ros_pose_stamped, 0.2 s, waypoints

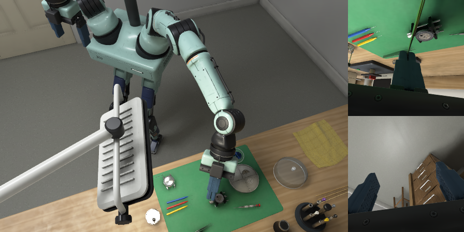R 295 34 270, 0 0 -100, 0 100 0, 94. L 509 612 65, 63 11 -77, -10 99 6, 1. Camera 782 622 828, -51 -24 -82, -43 90 0
right_pose: {position: {x: 0.2952, y: 0.0338, z: 0.2699}, orientation: {x: 0.000, y: 1.000, z: 0.000, w: 0.001}}
right_gripper: {position: 0.0940}
left_pose: {position: {x: 0.5090, y: 0.6119, z: 0.0645}, orientation: {x: -0.038, y: 0.941, z: 0.045, w: 0.334}}
left_gripper: {position: 0.0012}

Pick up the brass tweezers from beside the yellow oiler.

right_pose: {position: {x: 0.2953, y: 0.0340, z: 0.2699}, orientation: {x: 0.000, y: 1.000, z: 0.000, w: 0.001}}
left_pose: {position: {x: 0.5155, y: 0.6252, z: 0.0748}, orientation: {x: -0.087, y: 0.922, z: 0.080, w: 0.369}}
left_gripper: {position: 0.0003}
